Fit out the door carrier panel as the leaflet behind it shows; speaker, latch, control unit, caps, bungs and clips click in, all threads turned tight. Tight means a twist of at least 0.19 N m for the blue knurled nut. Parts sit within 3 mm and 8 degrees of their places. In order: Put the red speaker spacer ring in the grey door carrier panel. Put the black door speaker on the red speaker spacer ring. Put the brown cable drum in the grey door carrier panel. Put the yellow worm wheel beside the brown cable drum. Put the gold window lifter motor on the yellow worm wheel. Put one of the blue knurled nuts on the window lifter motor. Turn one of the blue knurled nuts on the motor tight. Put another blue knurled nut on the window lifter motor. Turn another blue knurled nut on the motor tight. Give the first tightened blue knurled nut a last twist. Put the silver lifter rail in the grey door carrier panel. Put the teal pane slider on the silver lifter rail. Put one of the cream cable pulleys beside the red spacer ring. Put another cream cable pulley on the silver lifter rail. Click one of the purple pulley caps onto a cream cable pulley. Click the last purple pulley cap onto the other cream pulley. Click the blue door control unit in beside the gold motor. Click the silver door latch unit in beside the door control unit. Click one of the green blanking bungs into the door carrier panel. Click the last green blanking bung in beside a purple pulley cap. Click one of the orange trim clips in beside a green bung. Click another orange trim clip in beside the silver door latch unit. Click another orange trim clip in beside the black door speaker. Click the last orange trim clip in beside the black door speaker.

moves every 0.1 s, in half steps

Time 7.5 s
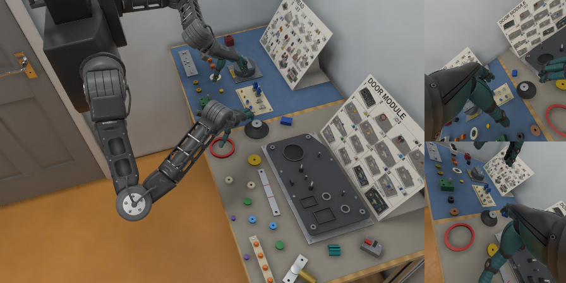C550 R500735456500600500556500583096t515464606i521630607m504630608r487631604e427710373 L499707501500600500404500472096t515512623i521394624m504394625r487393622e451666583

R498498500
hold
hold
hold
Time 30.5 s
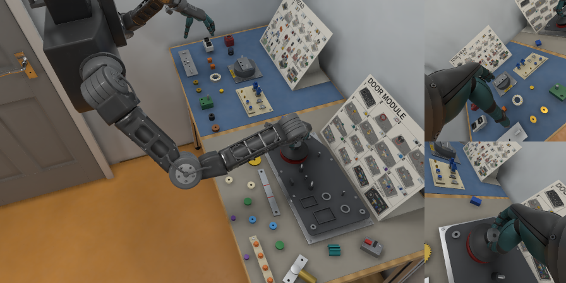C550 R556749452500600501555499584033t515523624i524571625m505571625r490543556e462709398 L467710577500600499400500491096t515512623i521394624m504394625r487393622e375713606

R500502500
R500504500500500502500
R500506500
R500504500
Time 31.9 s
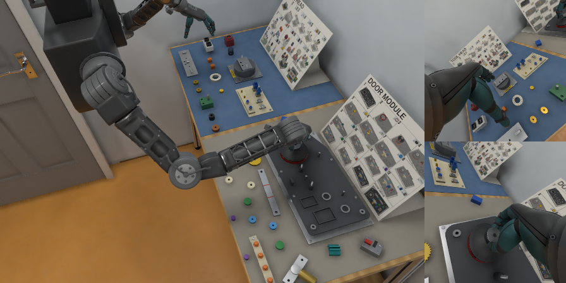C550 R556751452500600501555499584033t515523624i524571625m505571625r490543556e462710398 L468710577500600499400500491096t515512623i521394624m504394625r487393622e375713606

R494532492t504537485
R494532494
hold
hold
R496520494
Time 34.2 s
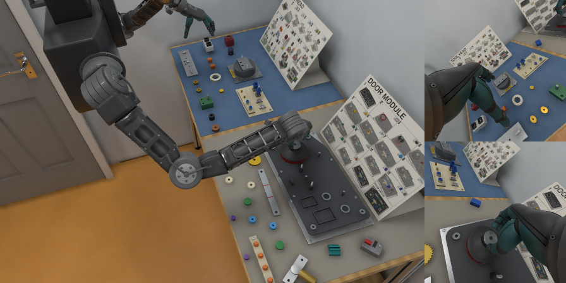C550 R556744452499600501555500584043t515519624i523577625m507577625r490540565e463709398 L467710577500600499400500491096t515512623i521394624m504394625r487393622e375713606

R483430511t500497500i501500500m500501500r500500501
R469444518i500501500m500501500
R455468525
R436490536
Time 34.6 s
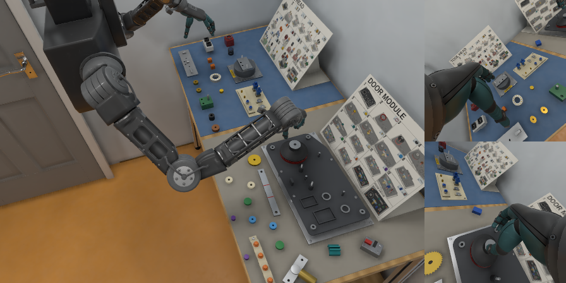C550 R549734456499600501555500583045t515517624i524577625m506577625r490540566e462708395 L467710577500600499400500491096t515512623i521394624m504394625r487393622e375713606

R418498545
R409500551t500499500
R407500554
R405502556
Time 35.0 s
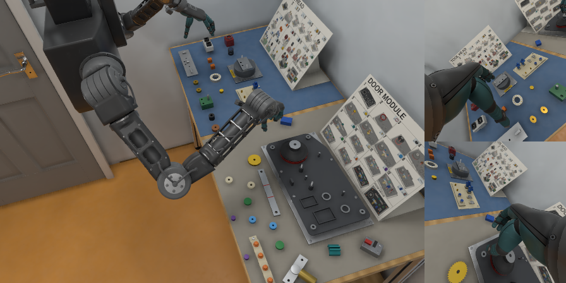C550 R530734466500600500555500583046t515517624i524577625m506577625r490540566e454712391 L467710577500600499400500491096t515512623i521394624m504394625r487393622e375713606

R405500554
R403500554
R405500554e466524506
R405500556e467526512
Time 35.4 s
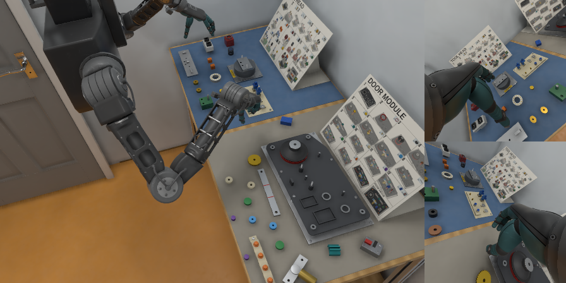C550 R511734477500600501555500583046t515516624i524577625m506577625r490540566e446716390 L467710577500600499400500491096t515512623i521394624m504394625r487393622e375713606

R405500556
R407500554
R409506551
R419520547
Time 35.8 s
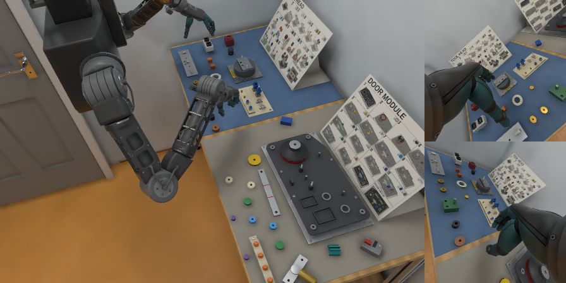C550 R492735488499600501555500583046t515516624i524577625m506577625r490540566e440721393 L467710577500600499400500491096t515512623i521394624m504394625r487393622e375713606

R430540540
R446566529
R461588522
R475600513
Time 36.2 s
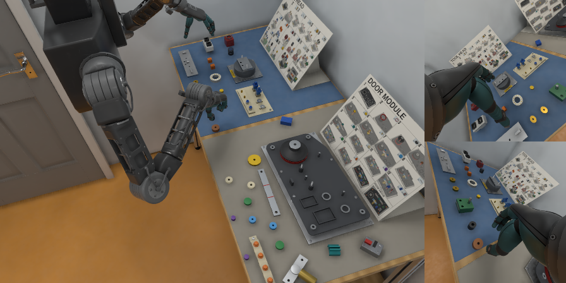C550 R482749494499600501555500583046t515516624i524577625m506577625r490540566e432724395 L467710577500600499400500491096t515512623i521394624m504394625r487393622e375713606

R484598509
R492580502
R496560500
R500532500
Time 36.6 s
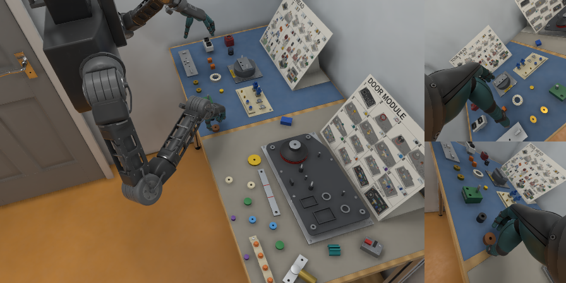C550 R480764494499600501555500583046t515516624i524577625m506577625r490540566e426726394 L467710577500600499400500491096t515512623i521394624m504394625r487393622e375713606

hold
hold
hold
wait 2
R502508500
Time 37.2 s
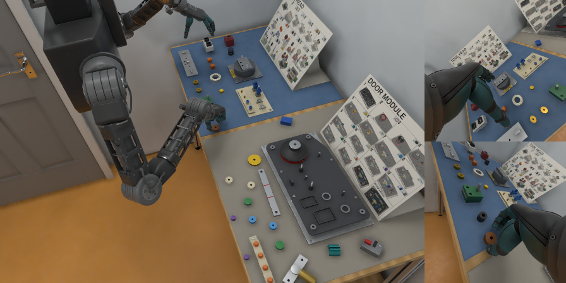C550 R480765495499600501555500583046t515516624i524577625m506577625r490540566e426726394 L467710577500600499400500491096t515512623i521394624m504394625r487393622e375713606

R502518500t500505500i500495500m500495500
R500522500
R498520500i500495500
Rt500504500i500495500m500495500
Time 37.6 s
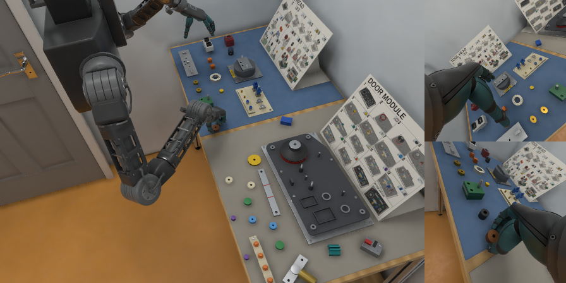C550 R480769495499600501555500583036t515521624i524572625m506572625r490540566e425726394 L467710577500600499400500491096t515512623i521394624m504394625r487393622e375713606

R500506500t500504500i500495500
Ri500495500m500496500
Rt500504500i500495500m500495500
Rt500504500i500495500
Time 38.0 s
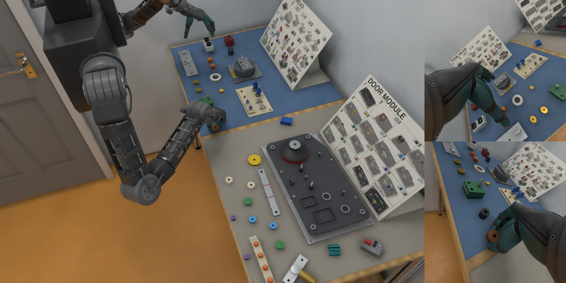C550 R480769495499600501555500583028t515524624i524567626m506567625r490540566e425726394 L467710577500600499400500491096t515512623i521394624m504394625r487393622e375713606

Rt500499500i500501500m500498500
Rt500508498i499497499m500498499r500500499
Rt501516496i499493498m500494498r500500497
R502496498t502519495i499491498m499493497
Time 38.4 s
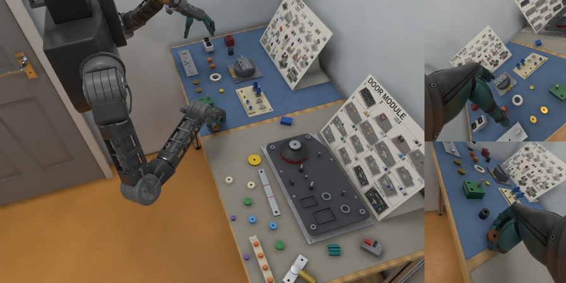C550 R480769495499600501555500583026t515526624i524566625m507567625r490540564e425726394 L467710577500600499400500491096t515512623i521394624m504394625r487393622e375713606

R508482494m499492497r500500497
R517464485t502518495i499490497m499490496r500500497
R538454466
R559452448t502518495r500500497
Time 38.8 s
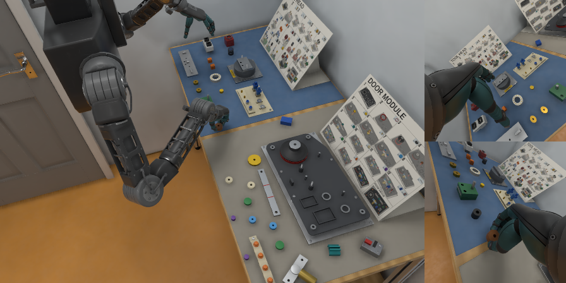C550 R485762490499600501555500583025t515526624i524565625m506566625r490540561e428724392 L467710577500600499400500491096t515512623i521394624m504394625r487393622e375713606

R574458436
R578464431t502520495r500501497
R580472427t502520494i498490497
R582476427t502521494r500501498e526468470
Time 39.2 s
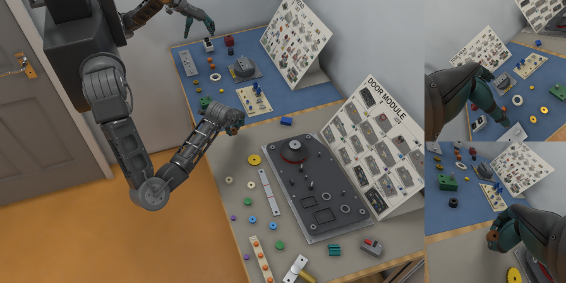C550 R501755476499600501555500583025t515526624i524565625m506566625r490541558e435716383 L467710577500600499400500491096t515512623i521394624m504394625r487393622e375713606

R582480427m500490496r500501498
R580480429
R582480427
R582478427r500502499
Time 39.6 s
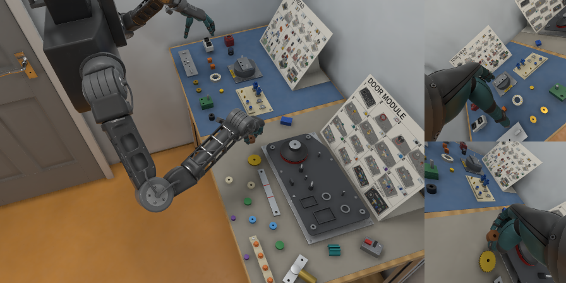C550 R518751461499600501555500584025t515526624i524565625m506566625r490542556e441710379 L467710577500600499400500491096t515512623i521394624m504394625r487393622e375713606

R582478427
R582480427
R582480427
R580480427
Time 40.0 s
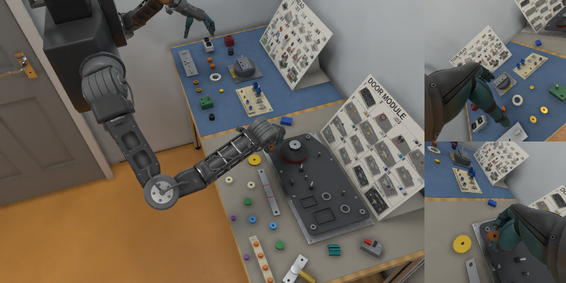C550 R535747446499600501555500584025t515526624i524565625m506566625r490544555e447705377 L467710577500600499400500491096t515512623i521394624m504394625r487393622e375713606

R580480429498502498500
R582484429
R582490427
R582500427
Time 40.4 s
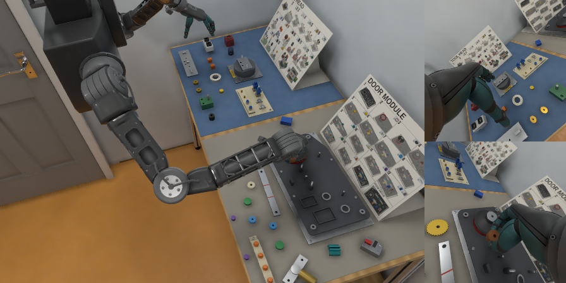C550 R551744432499600500555500583025t515526624i524565625m506566625r490544555e455702380 L467710577500600499400500491096t515512623i521394624m504394625r487393622e375713606

R572514436
R559530448
R538542466
R519544483
